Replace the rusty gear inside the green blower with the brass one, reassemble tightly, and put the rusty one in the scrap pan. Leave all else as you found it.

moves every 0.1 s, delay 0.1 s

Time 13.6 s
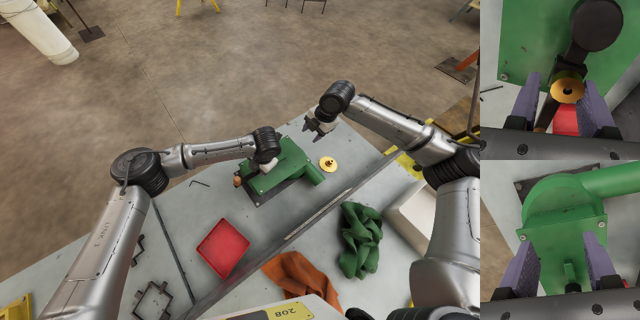C565 R567631340500600500555500416048e626584283 L517642308500600500568500427040e438592284

L515499513
L514499501
L508500489
L496501483
L486501482
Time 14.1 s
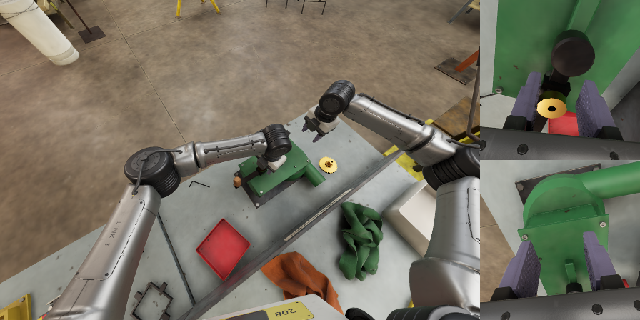C565 R568630340500600500555500416048e626584282 L523642310500600501569501427040e446592284

L484501479
L485501487
L487501500
L493501510
L503500516
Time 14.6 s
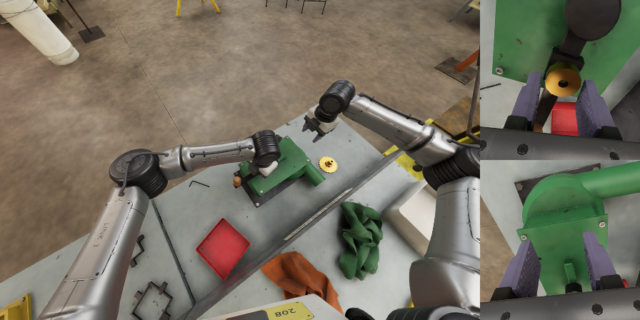C565 R568630340500600500555500416048e626584283 L515642306500600500569500427039e437593283

L513499517
L516499519
L515499513
L513499501
L507499489
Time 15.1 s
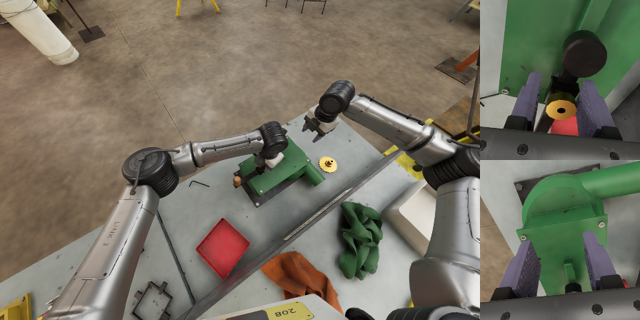C565 R568630340500600500555500416048e626584282 L522642312500600500569500427039e445592284

L496501483e491499500
L491501486
L495501489
hold
hold
